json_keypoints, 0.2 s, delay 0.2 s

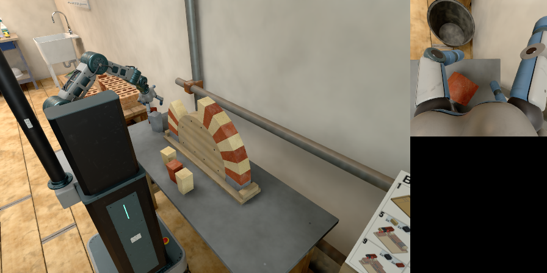R 444 -472 116, 42 -37 -83, -66 -75 0, 88, tips 0 -53 157, 124 0 138, 0 54 157, -124 0 138. Base. Camera -980 95 821, 69 -47 -56, -60 -80 -7
{"arm": {"points": [392.7, -427.8, 215.2, 479.3, -431.1, 116.0, 408.0, -512.6, 115.6], "thumb": [0.0, -53.2, 157.2], "index": [123.8, 0.0, 138.4], "middle": [0.0, 54.1, 157.3], "ring": [-123.7, 0.0, 138.4]}, "base": [0.0, 0.0, 0.000]}

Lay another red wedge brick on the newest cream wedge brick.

{"arm": {"points": [372.2, -410.3, 190.4, 458.9, -413.0, 91.3, 388.0, -495.2, 90.9], "thumb": [0.0, -53.4, 157.2], "index": [123.9, 0.0, 138.8], "middle": [0.0, 54.2, 157.3], "ring": [-123.7, 0.0, 138.2]}, "base": [0.1, 0.0, 0.001]}
